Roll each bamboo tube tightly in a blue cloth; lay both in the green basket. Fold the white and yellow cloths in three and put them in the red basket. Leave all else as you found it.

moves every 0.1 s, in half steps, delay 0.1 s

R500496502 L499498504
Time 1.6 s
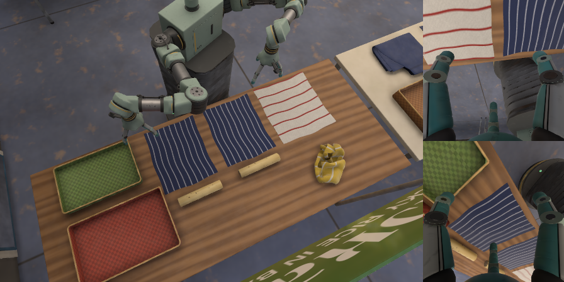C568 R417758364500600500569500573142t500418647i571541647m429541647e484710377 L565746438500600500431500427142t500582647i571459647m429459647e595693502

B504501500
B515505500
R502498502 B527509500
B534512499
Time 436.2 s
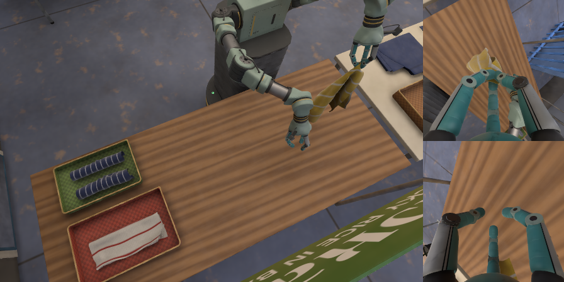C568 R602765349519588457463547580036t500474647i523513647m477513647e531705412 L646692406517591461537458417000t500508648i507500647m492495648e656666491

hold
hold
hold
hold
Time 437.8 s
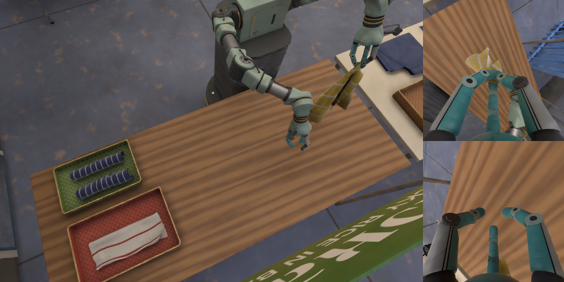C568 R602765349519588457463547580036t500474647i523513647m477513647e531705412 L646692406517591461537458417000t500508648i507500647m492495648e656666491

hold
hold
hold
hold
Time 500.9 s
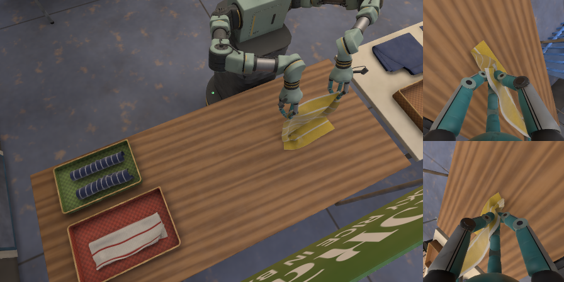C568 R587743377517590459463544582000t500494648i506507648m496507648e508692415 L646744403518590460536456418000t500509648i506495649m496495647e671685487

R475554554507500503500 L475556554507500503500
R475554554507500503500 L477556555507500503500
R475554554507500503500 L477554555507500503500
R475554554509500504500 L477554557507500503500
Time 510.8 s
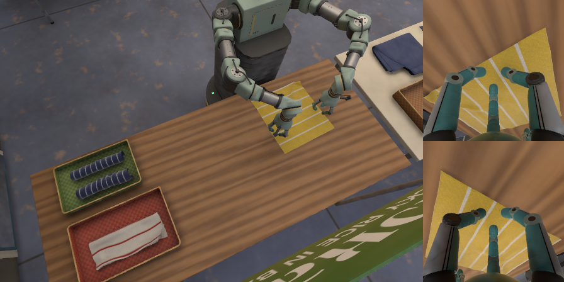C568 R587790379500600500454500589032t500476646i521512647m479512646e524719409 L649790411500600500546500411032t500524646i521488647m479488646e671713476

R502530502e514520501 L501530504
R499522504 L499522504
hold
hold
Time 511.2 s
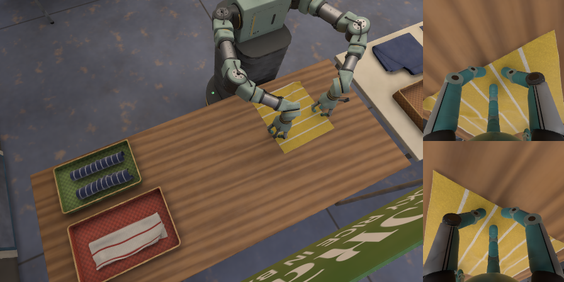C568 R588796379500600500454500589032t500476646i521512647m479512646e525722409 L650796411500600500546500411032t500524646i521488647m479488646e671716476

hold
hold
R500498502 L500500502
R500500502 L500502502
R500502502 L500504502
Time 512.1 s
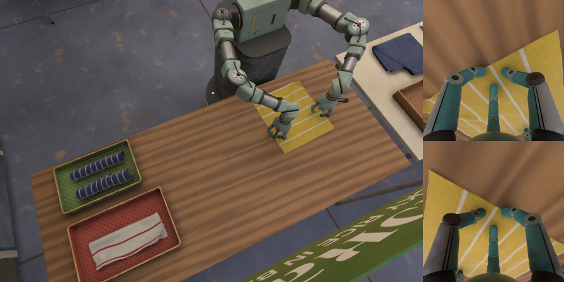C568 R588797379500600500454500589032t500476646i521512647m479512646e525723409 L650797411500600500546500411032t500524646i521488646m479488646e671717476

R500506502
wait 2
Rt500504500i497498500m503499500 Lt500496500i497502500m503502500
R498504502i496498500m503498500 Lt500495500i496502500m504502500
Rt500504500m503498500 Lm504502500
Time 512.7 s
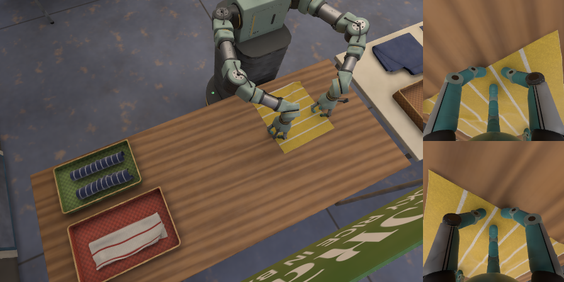C568 R588797379500600499454500589031t500477646i520512646m480512646e525723409 L650797411500600500546500411031t500523646i520489646m479488646e671717476

R498502502t500504501i497498501m503498501 Lt500496500i496502500m504502500
Rt500504501i497498501m503498501 L500504502t500496500m504502500
Rt500504500i496498500m504498500 Lt500496500i496502500m504502500
R498504502t500506500i495497500m505497500 Lt500496500i496502500m505502500
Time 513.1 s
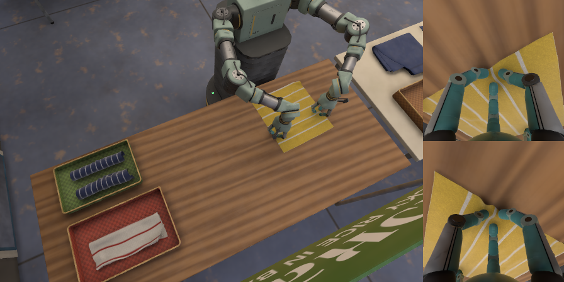C568 R588797379500600500454500589022t500482647i516509647m482510647e525723409 L650797411500600500546500411021t500518646i516491646m483490647e671717476

Rt500506500i495497500m506497500 Lt500496500m505503500
Rt500505500i496498500m503499500 Lt500496500i496502500m503501500
Rt500506500i495497500m501500499 L502504502t500495500i496502500m500500499
Rt500506500i495497500 Lt500495500i496502500
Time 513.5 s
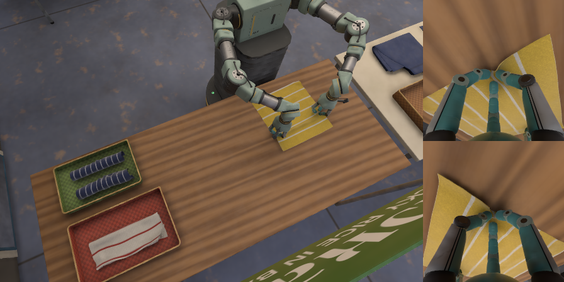C568 R588797379500600500454500589012t500489647i511506647m484508648e525723409 L649797411499600500546500411013t500513646i512493646m485492647e671717475

Rt500506499i495497499 Lt500495500i496503500
Rt500506500i495497500 L499502504t500495500i496503500
R497504504t500505497i495496497m505498498 Lt500495500i496503500
R497504504t500512493i487491491m513493493 L499504504t500495500i496503500m500499500
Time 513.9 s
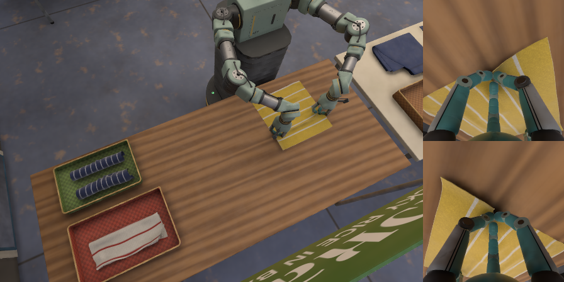C568 R588797379500600499454501589006t500493648i507506648m485508647e525723409 L650797411500600500546500411007t500507647i507494647m484492646e671717476

Rt500518489i479486484m521488488 Lt500494500i496504500
Rt500519489i478485483m520489488 L499504504i495504499
L499504504t500492496i491507495m508505497
Lt500485491i483512488m517510492
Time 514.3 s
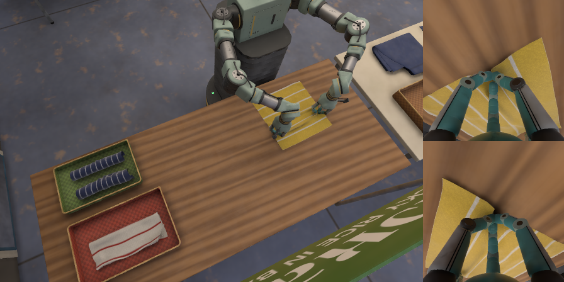C568 R588797379500600500454500589000t500498645i503506646m492503644e525723409 L650797411500600500546500411004t500504648i506495648m484491646e671717476

L499504504t500480487i477516481m522513487
R498502502
R498502502
hold
Ri482483485
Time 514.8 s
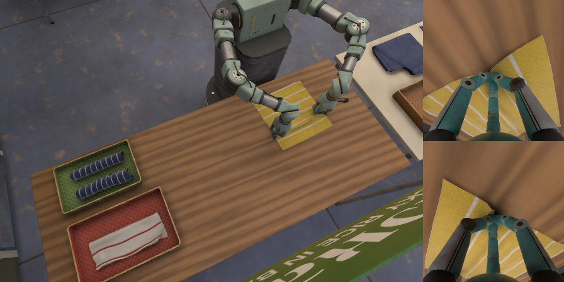C568 R588797379500600500454500589000t500498645i502508646m491503644e525723409 L650797411500600500546500411000t500503647i503493647m490494645e671717476

R498504502
L499504504
hold
hold
R498502502
hold
hold
R498504502
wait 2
R498498502500502500500 L499498504
R498492502 L499492504
R498482502 L499484504
R498472502 L500474502
R497462504 L498464502500502500500m514509490
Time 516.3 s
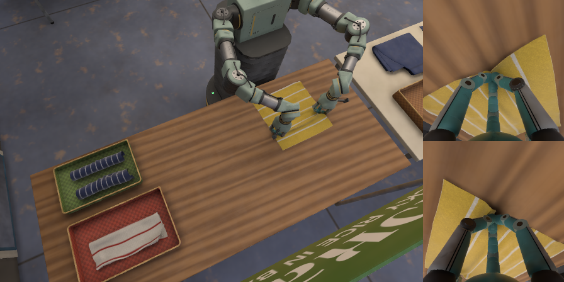C568 R588797379500600500455500589000t500498646i502508646m491503644e525723409 L650796411500600500546500411000t500503647i503493647m493495643e671716476

R497460504 L497460504
R499460504 L497458504
R500460502 L499460504
R500458502 L500460502
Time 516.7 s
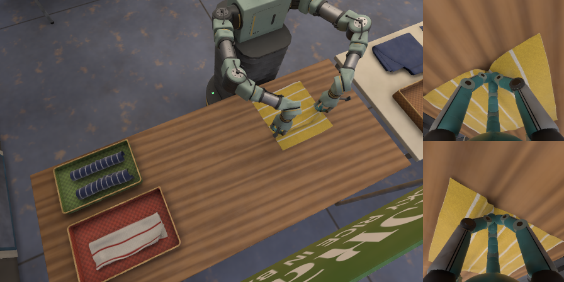C568 R588791379500600500455500589000t500497646i502508646m491503644e524720409 L649791411500600500545500411000t500503647i503493647m493495643e671713476

R499458504 L500460502
R499458504t500510494i489487491m510496495 L500460502
R498458502t500503498i497493497m501501500 L500460502
R498460502t500501499i499495498m499503501 L500460502
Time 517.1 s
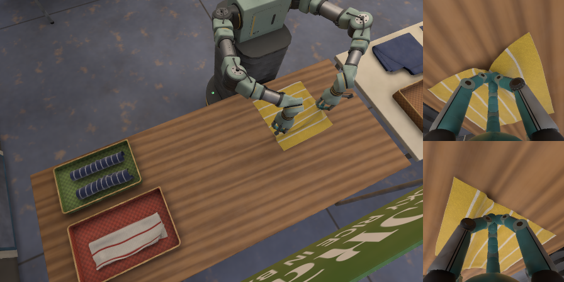C568 R588785379500600500455500589000t500497646i503507646m491503644e524716409 L650785411500600500545500411000t500503647i503493647m493495643e671709477

R498460502i499495498 L500460502
R500462502t500502498 L500462502
R499466504 L500466502
R500470502i498496498 L499472504
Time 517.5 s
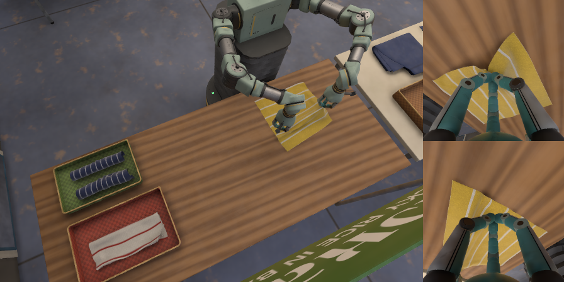C568 R588779379500600500455500589001t500495646i505507646m489506645e524713410 L650779411500600500545500411000t500503647i503493647m493495643e671706478

R500476502t500502499 L499478504
Rm501500500 L500484502
Rt500499501i500498501m500500502
Rt500499500m501499501
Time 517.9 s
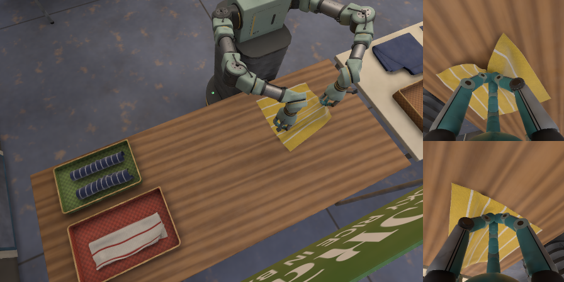C568 R588776379500600500455500589001t500495646i505507646m490506645e524711410 L650776411500600500545500411000t500503647i503493647m493495643e671704478

Rm502499501
Ri499498499m504498500
Ri499498499m504498500
Rm505498500
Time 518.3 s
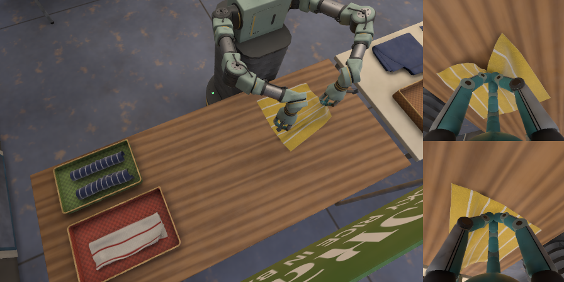C568 R588776379500600500455500589001t500493647i505506648m491505647e524711410 L650775411500600500545500411000t500503647i503493647m493495643e670704478

Rt500499500m502499499
Rt500502498i495496497m505497497
R501498504t500501498i497498497m503499497
R503502505t500491500i507504499m494504499 L498500502
R509506506t500481501i518511500m484510500 L498502502
R513512505t500478501i521512501m482512501e522506502 L498506502
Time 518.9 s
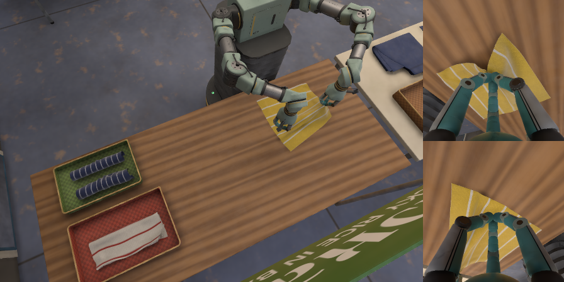C568 R588776379500600500455500589002t500490646i506505646m492504646e524711410 L650775411500600500545500411000t500503647i503493647m493495643e670704478

R517516505e526514501 L500508502500498498500
R517520505500498500500i508504500e528514501 L499508504
R515524505 L499510504
R513526505 L499510504
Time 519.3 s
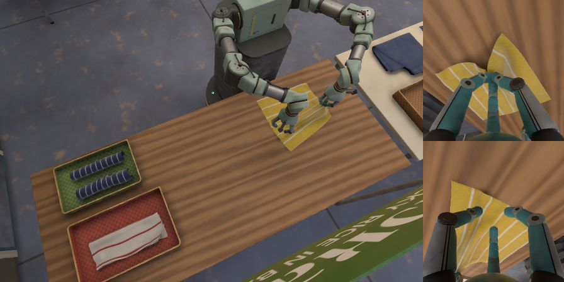C568 R590778380500600500455500589045t500469647i526516647m475515647e526712410 L650777411500600500546500411000t500503647i503493647m493495643e670704478

R513528505m499500500 L500510502
R513528505t500501500i500499500 L500508502
R511528504 L500508502
R509528504 L498510502
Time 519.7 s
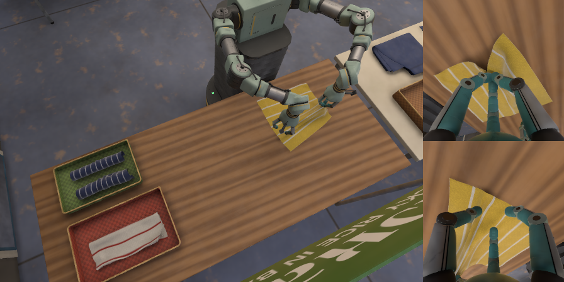C568 R593783380500600500454500589047t500468647i527516647m473516647e529714410 L650779411501600500546500411000t500503647i503493647m493495643e670705477

R506530503 L497510504
R504530503 L497510504
R502530502 L499508504
R502530502 L500508502
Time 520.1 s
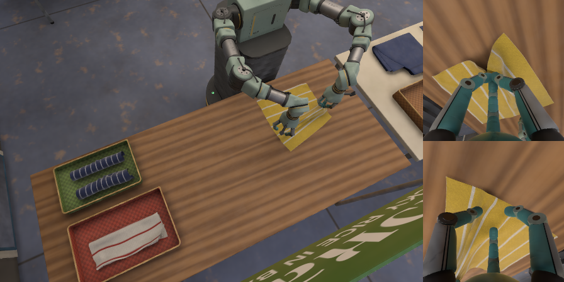C568 R594788380500600500454500589046t500469647i527516647m473516647e530718410 L650781411501600501546500411000t500503647i503493647m493495643e670707477

R499530504 L500508502
R499526504 L500508502
R498522502 L500506502
R498518502 L500506502
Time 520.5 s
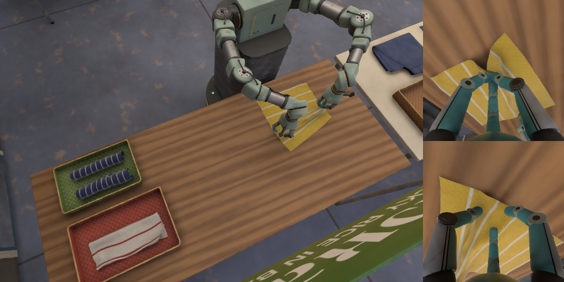C568 R594793380500600500454500589046t500469647i527516647m473516647e531721410 L650782411501600501546500411000t500503647i503493647m493495643e671708477

R498512502
hold
hold
hold
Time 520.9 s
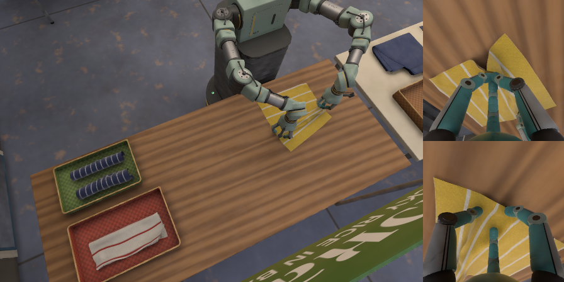C568 R594796380500600500454500589046t500469647i527516647m473516647e531723410 L650784411501600500546500411000t500503647i503493647m493495643e671708477

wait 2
R500500502
R500502502
R500504502
R500504502
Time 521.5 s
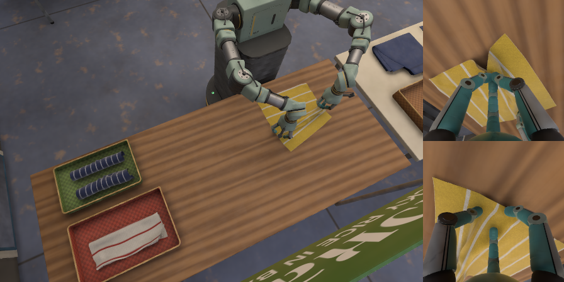C568 R594796380500600500454500589046t500469647i527516647m473516647e531723410 L650784411501600500546500411000t500503647i503493647m493495643e671708477

R498504502
R497504504
R497504504
R497506504
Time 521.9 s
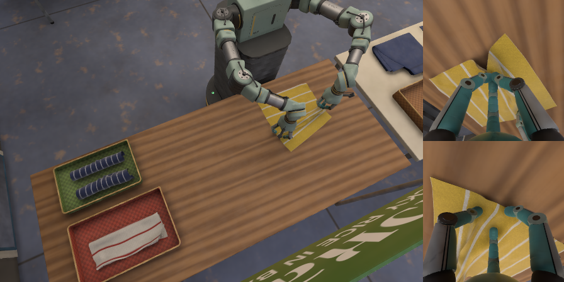C568 R594797380500600500454500589046t500469647i527516647m473516647e531724410 L650784411501600500546500411000t500503647i503493647m493495643e671708477

hold
hold
Rt500505500i496498500m505497500
R498504502
Rt500505500i496498500
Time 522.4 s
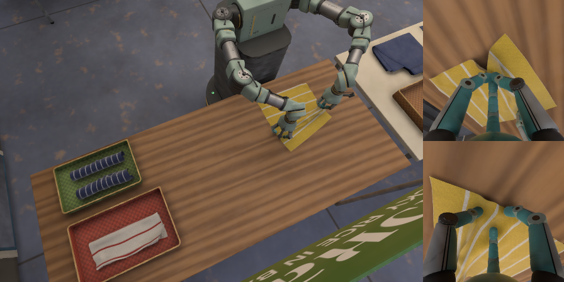C568 R594797380500600500454500589041t500472647i525514646m475514647e531724410 L650783411501600500546500411000t500503647i503493647m493495643e671708477

Rt500505500i496498500m504498500
Rt500505500i496498500m504498500
Rt500505500i496498500m504498500
R498502502t500505500i496498500m504498500
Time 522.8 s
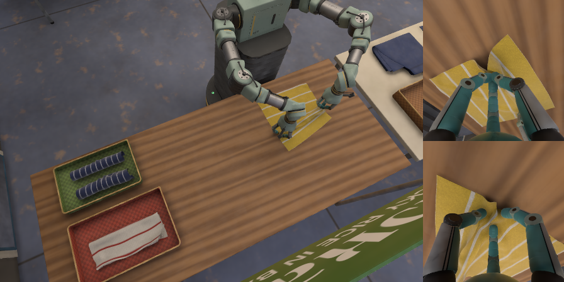C568 R594797380500600500454500589030t500478647i521512646m480512646e531724410 L650784411501600500546500411000t500503647i503493647m493495643e671708477

Rt500505500i496498500m504498500
Rt500505500m504498500
Rt500505500i496498500m504498500
R497504504t500505500i496498500m504498500
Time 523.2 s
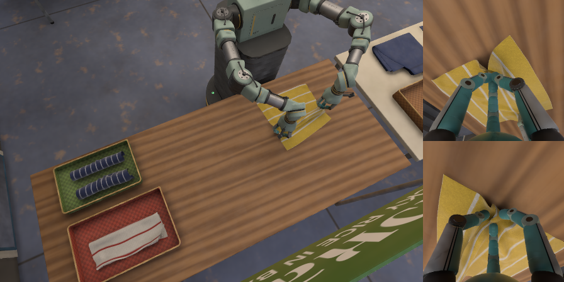C568 R594797380500600500454500589021t500484647i517510646m483510646e531724410 L650784411501600500546500411000t500503647i503493647m493495643e671708477

Rt500505500i496498500m504498500
Rt500505500i496497500m504498500
R497502504t500505500i496497500m504498500
Rt500505500i496497500m504498500
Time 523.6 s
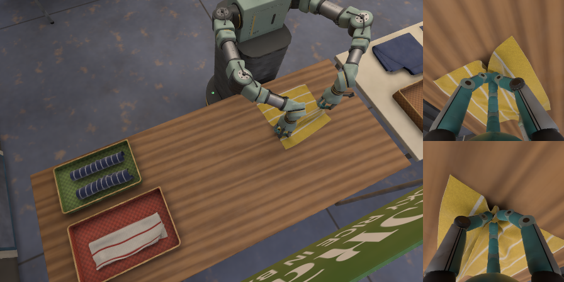C568 R594797380500600500454500589011t500490647i513508646m487507647e531724410 L650783411501600500546500411000t500503647i503493647m493495643e671708477

R498504502t500505500i496497500m504497500
R498504502t500506500i495497500m505497500
Rt500501499i499499499m506496499
Rt500507497i493495496m507495496
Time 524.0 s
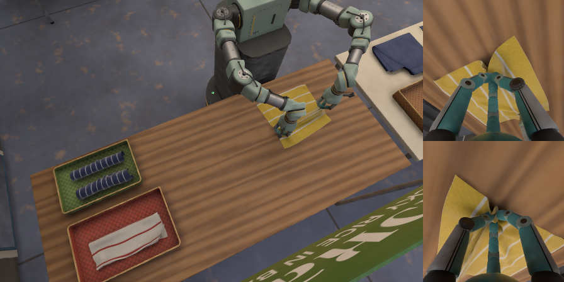C568 R594797380500600500454500589008t500492648i512508648m489507648e531724410 L650783411501600500546500411000t500503647i503493647m493495643e671708477

R497504504t500514492i484490490m516490490
Rt500520489i477486485m522487484
Rt500521488i476485484m524485483
hold
R496504501
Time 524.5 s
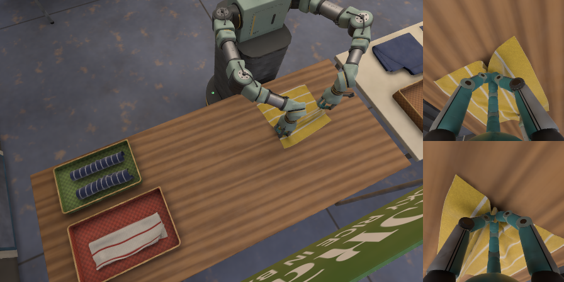C568 R595797380500600500454500589004t500493647i510507647m491507647e531724410 L650784411501600500546500411000t500503647i503493647m493495643e671708477

hold
hold
hold
hold
R495502503
hold
R496504501
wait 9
R496496501 L500494500498502502500
R494488501502502502500 L500492498498504502500
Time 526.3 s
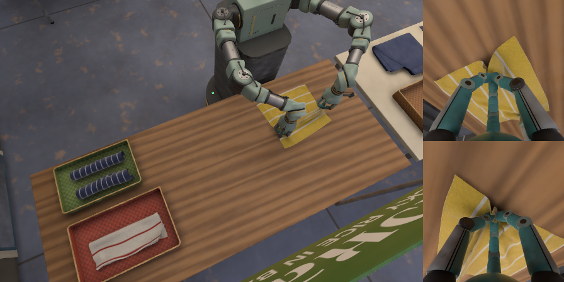C568 R595797380500600500454500589004t500493647i510508647m491507647e531724410 L650784411501600500546500411000t500503647i503493647m493495643e671708477

R492478500 L501486496
R492468500 L503480496500504500500
R491460502500502500500 L501472496
R491454502 L502468498500502500500
